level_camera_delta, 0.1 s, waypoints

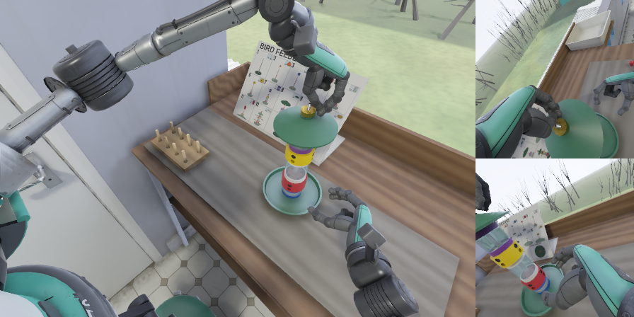R 194 461 274, -50 46 74, 82 -3 57, 55, tips 15 12 124, 24 83 126, 7 82 125, -10 40 66, -22 39 59. L 158 277 384, 0 100 0, -99 0 -10, 0, tips 12 -53 117, 23 -54 123, 6 -61 126, -10 -42 60, -21 -40 55. Base. Camera 1538, -1 74 67, 100 1 0

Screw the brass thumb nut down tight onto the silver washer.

R469482473493489488493t500503500i500495500m500495500r500501499l501500500 L497499499500489500546t503541508i501477502m500485500r500501503l500500501 B500501500
